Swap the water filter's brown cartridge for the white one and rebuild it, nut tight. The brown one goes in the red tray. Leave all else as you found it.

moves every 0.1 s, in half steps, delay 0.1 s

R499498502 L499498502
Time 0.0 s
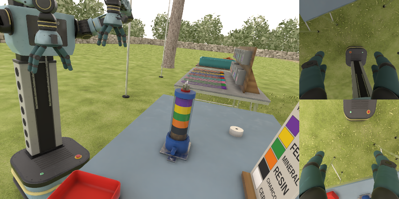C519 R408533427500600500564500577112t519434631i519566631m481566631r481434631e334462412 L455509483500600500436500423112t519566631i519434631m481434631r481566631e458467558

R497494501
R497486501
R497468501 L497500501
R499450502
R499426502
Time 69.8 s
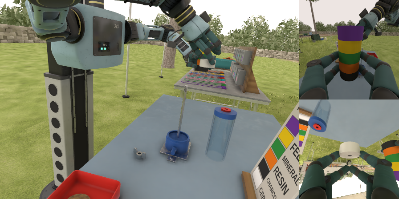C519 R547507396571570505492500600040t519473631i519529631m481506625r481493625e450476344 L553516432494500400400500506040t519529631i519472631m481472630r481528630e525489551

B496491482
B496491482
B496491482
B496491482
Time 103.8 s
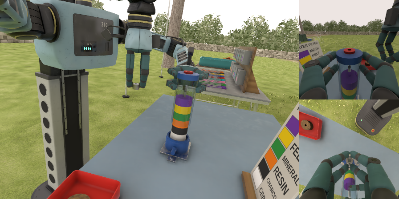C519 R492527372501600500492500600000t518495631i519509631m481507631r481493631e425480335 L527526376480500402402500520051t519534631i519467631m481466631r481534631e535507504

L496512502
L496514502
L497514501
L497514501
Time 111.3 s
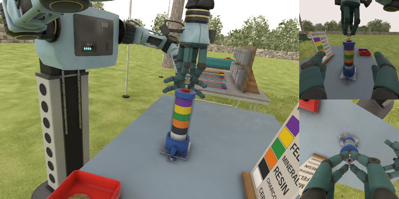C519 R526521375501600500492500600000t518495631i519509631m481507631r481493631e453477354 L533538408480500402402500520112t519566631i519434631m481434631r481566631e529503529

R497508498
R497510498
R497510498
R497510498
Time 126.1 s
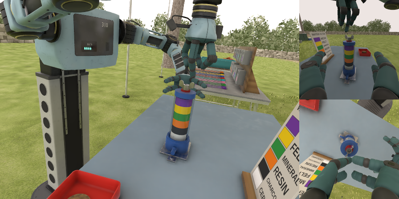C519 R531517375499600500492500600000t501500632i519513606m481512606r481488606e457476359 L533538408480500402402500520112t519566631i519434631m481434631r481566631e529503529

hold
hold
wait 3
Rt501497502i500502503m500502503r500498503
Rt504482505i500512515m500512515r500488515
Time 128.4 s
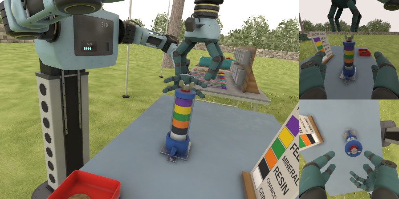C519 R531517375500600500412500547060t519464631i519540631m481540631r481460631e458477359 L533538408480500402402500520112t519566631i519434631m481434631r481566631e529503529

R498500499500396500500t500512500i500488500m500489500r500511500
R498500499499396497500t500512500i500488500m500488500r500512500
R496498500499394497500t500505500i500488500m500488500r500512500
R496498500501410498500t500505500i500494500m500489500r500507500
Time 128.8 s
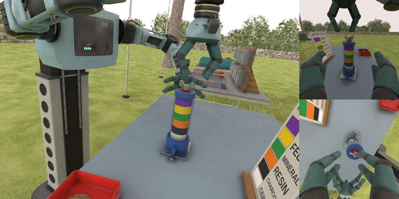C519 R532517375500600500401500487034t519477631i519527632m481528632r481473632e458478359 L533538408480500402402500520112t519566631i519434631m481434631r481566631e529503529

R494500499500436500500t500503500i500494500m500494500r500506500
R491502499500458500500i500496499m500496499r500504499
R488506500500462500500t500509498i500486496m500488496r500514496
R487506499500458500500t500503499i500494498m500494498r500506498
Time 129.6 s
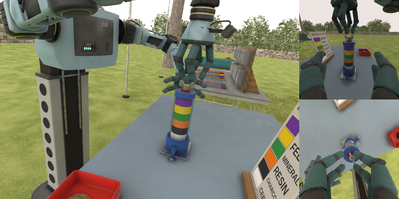C519 R529519375500600500427500432023t519480631i519519631m481519631r481481631e456479356 L533538408480500402402500520112t519566631i519434631m481434631r481566631e529503529

R485508498500454500500m500501500
R487510499500456500500
R489514498500464500500
R491520499500474500500
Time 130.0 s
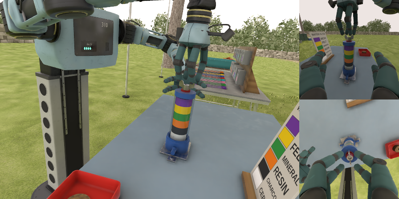C519 R527521375500600500446500416024t519480631i519520631m481520631r481480631e454481354 L533538408480500402402500520112t519566631i519434631m481434631r481566631e529503529

R493524500
R496520500
hold
hold
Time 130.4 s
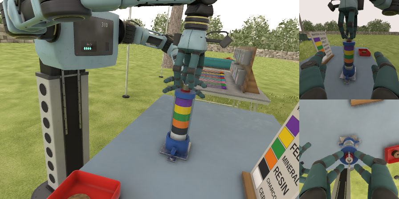C519 R527525375500600500452500412024t519480631i519520631m481520631r481480631e454482353 L533538408480500402402500520112t519566631i519434631m481434631r481566631e529503529

R496500500
Rt500505500i500495500m500495500r500506500
hold
Ri500495500m500495500
Rt500505500i500494500m500495500r500506500
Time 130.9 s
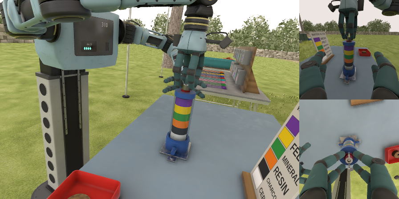C519 R526525375500600500452500413015t519484631i519516631m481516631r481485631e454482353 L533538408480500402402500520112t519566631i519434631m481434631r481566631e529503529

Rt500505500i500495500m500495500r500506500
Rt500505500i500495500m500495500
Rt500505500i500494500m500495500r500506500
Rt500505500i500495500m500495500r500506500
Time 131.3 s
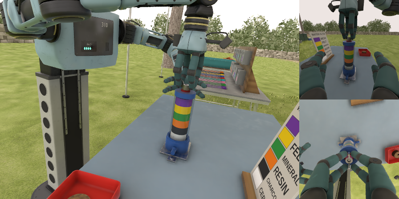C519 R526525375500600500451500413004t519490631i519510631m481511631r481490631e454482353 L533538408480500402402500520112t519566631i519434631m481434631r481566631e529503529

Rt500505500i500494500m500495500
Rt500501500i500498499r500502499
Rt500508496i500486493m500487494r500514493
Rt500516491i500474484m500475485r500526484
Rt500522486i500467477m500468477r500534476
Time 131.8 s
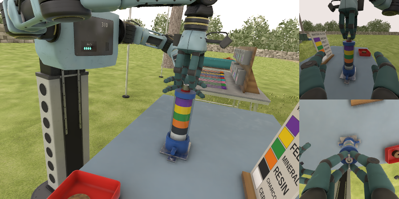C519 R526525375500600500451500413000t519492631i519508631m481508632r481492632e454482353 L533538408480500402402500520112t519566631i519434631m481434631r481566631e529503529

hold
hold
Rt500520488
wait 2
R498498499501528498500
R498498499501554498500
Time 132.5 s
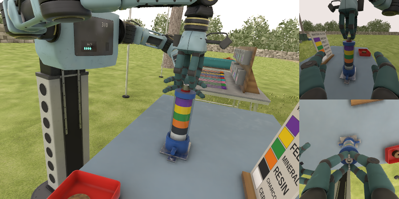C519 R526525375500600500449500414000t519493630i519507631m481507631r481493631e454482353 L533538408480500402402500520112t519566631i519434631m481434631r481566631e529503529

R498498499501576498500
R498498499500580500500
R498498499500574500500e501490503
R498498499500564500500
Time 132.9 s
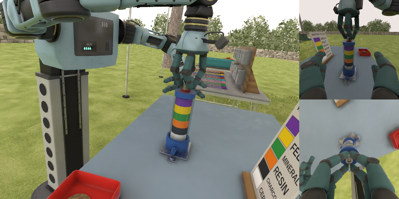C519 R527525375500600500417500444000t518493630i519507631m481508631r481494631e454482353 L533538408480500402402500520112t519566631i519434631m481434631r481566631e529503529

R497498498500556500500r500531478
R497498498500554500500
R497498498500554500500
R498498499500554500500i500470479m500468477r500530479
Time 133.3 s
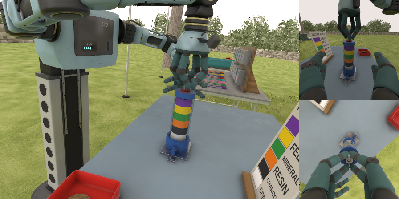C519 R527525375500600500404500473000t518492630i519506630m481508631r481495631e453481353 L533538408480500402402500520112t519566631i519434631m481434631r481566631e529503529

R497498501500554500500
R497498501500554500500
R496498500500554500500
R496498500500554500500
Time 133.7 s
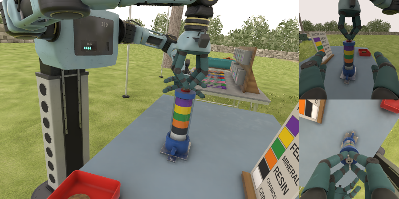C519 R527525375500600500400500504000t518492630i519505630m481509631r481496630e453481353 L533538408480500402402500520112t519566631i519434631m481434631r481566631e529503529

R496498500500544500500i500472480m500466477r500528480
R497498501500532500500
R497498501500524500500
R497498501500522500500
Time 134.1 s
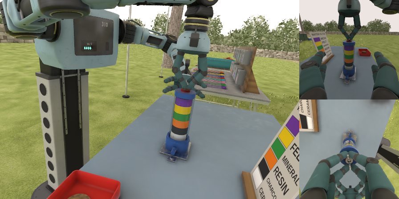C519 R526525375500600500403500524000t518491631i519505630m481510631r481496630e453480353 L533538408480500402402500520112t519566631i519434631m481434631r481566631e529503529

R497498501500522500500
R497498501500520500500i500473482m500466476r500527481
R497498501500520500500
R496498500500520500500
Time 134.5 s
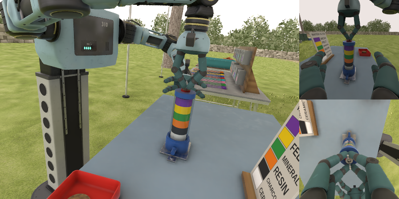C519 R527525375500600500406499534000t518491631i519504630m481510631r481496630e453480353 L533538408480500402402500520112t519566631i519434631m481434631r481566631e529503529

R496498500500522500500
R497498501500500500500
hold
hold
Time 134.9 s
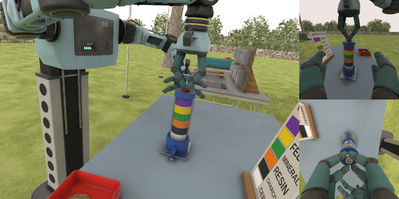C519 R526525375499600500407499536000t518491631i519504630m481510631r481496630e454480353 L533538408480500402402500520112t519566631i519434631m481434631r481566631e529503529

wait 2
Rt501522488i500475483m500467478r500526483
Rt500511495i500487493m500483491r500513493
Rt500499500i500501500m500501500r500499500
Rt500498500i500502500m500502500r500498500
Rt500496500i500504500m500504500r500496500
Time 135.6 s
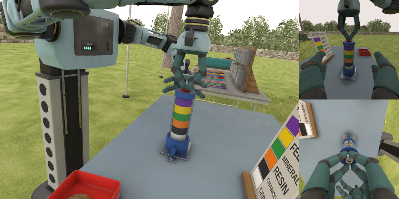C519 R527525375499600500407499536002t518489631i519506631m481512631r481494631e454480353 L533538408480500402402500520112t519566631i519434631m481434631r481566631e529503529

Rt500494500i500509500m500506500r500490500
Rt501493500i500510500m500506499r500490500
Rt501497500i500507500m500503499r500493500
Rm500500499
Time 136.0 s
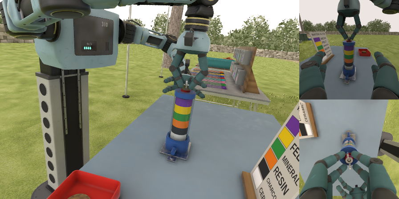C519 R527525375499600500407499537016t519482631i519515631m481517631r481485631e454480353 L533538408480500402402500520112t519566631i519434631m481434631r481566631e529503529

R496494500t500502500m500499500r500499500
R496484500t500499500i500503500m500502500r500497500
R492468498t500486500i500515500m500514500r500485500
R486454496t500474500i500526500m500526500r500474500
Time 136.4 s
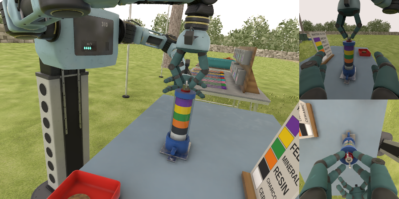C519 R526523375499600500407499537022t519481631i519519631m481519631r481481631e453479353 L533538408480500402402500520112t519566631i519434631m481434631r481566631e529503529

R466446494t500465500i500536500m500535500r500464500
R443446489t500462500i500540500m500539500r500460500
R425446485t500474500
R415446482t500486499
